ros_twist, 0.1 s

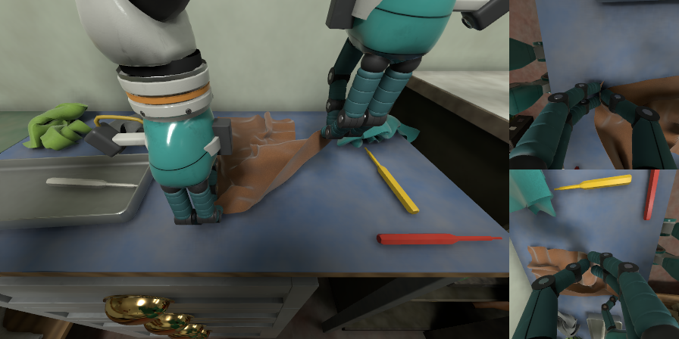R 394 -103 934, 17 0 -99, -99 -1 -17, 0, tips 0 -15 144, 12 -1 146, -12 2 146. L 332 64 841, 0 0 -100, 100 -1 0, 0, tips 0 18 144, 12 1 145, -12 4 145. Base. Head 0 43. Camera 191 0 1049, 73 0 -68, 0 -100 0

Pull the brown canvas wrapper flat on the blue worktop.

right_twist: {linear: {x: 0.000, y: 0.000, z: 0.000}, angular: {x: 0.00, y: 0.00, z: 0.00}}
right_gripper: {position: 0.000}
right_thumb: {thumb_x: 0.000, thumb_y: 0.000, thumb_z: 0.000}
right_index: {index_x: 0.000, index_y: 0.000, index_z: 0.000}
right_middle: {middle_x: 0.000, middle_y: 0.000, middle_z: 0.000}
left_twist: {linear: {x: 0.004, y: 0.000, z: 0.038}, angular: {x: 0.00, y: 0.00, z: 0.00}}
left_gripper: {position: 0.000}
left_thumb: {thumb_x: 0.000, thumb_y: 0.000, thumb_z: 0.000}
left_index: {index_x: 0.000, index_y: 0.000, index_z: 0.000}
left_middle: {middle_x: 0.000, middle_y: 0.000, middle_z: 0.000}
cmd_vel: {linear: {x: 0.000, y: 0.000}, angular: {z: 0.00}}
head: {pan: 0.00, tilt: 0.00}
